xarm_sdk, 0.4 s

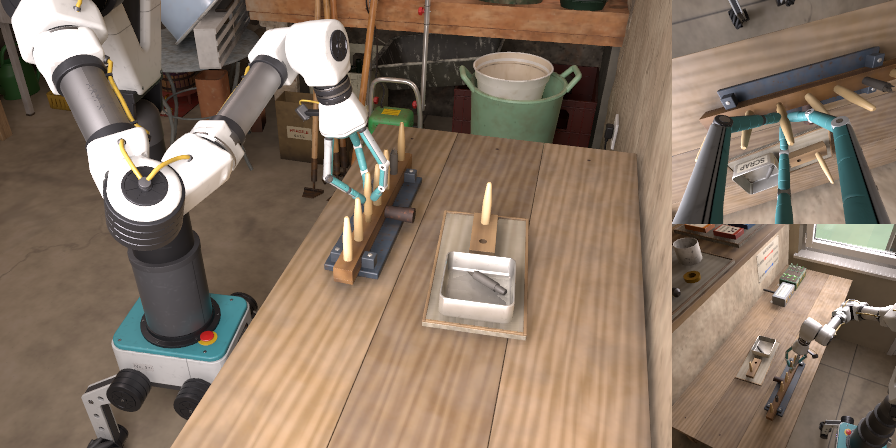R 496 -110 101, 23 10 -97, 75 62 24, 10, tips 0 -11 198, 10 6 198, -9 6 198. Base. Camera 675 -1100 735, -19 80 -57, 98 21 -4
arm.set_servo_cartesian([496.3, -109.6, 100.7, 165.9, 4.2, 128.7])
arm.set_gripper_position(49)
arm.move_thumb(0.0, -11.4, 197.5)
arm.move_index(10.5, 6.3, 197.9)
arm.move_middle(-9.1, 5.7, 198.0)
base.move(0.0, 0.0, 0.0)

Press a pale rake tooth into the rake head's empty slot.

arm.set_servo_cartesian([496.0, -109.7, 92.4, 170.3, 3.1, 129.0])
arm.set_gripper_position(47)
arm.move_thumb(0.0, 3.6, 191.7)
arm.move_index(-12.5, -6.6, 187.6)
arm.move_middle(13.9, -7.0, 187.1)
base.move(0.2, 0.0, 0.0)
